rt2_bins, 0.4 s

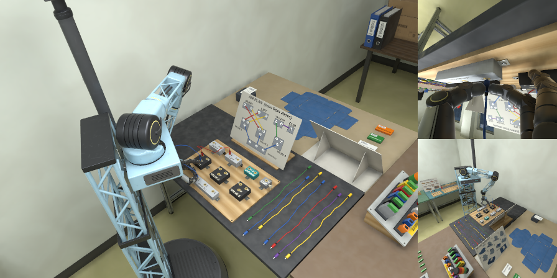R 275 254 62, 74 -15 -66, 18 98 -2, 5, tips 0 -16 159, 30 94 176, 0 12 161, -30 94 177. Camera 100 -960 1393, 17 74 -66, 94 -32 -11

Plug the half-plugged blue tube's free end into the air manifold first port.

0 130 128 128 131 140 129 237 128 125 128 128 133 125 128 132 128 128 134 125
